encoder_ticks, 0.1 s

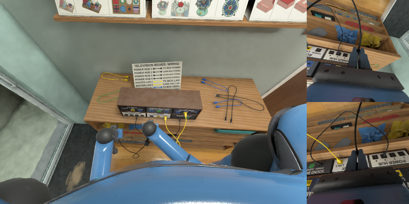R joints -40 -10 110 -18 -86 50, 392 -45 77, 38 -8 -92, 20 98 0, 9. L joints -11 -22 126 -1 -81 2, 380 161 113, 39 -6 -92, 15 99 1, 10. Torso joints 742. Base. Camera 97 -11 873, 52 -9 -85, -17 -99 0
1598,1938,3299,1846,1073,2618,9,1918,1801,3482,2032,1125,2076,10,742,0,0,2048

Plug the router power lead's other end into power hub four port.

1659,1984,3203,1857,1139,2585,0,1906,1814,3454,2032,1140,2077,0,742,0,0,2048
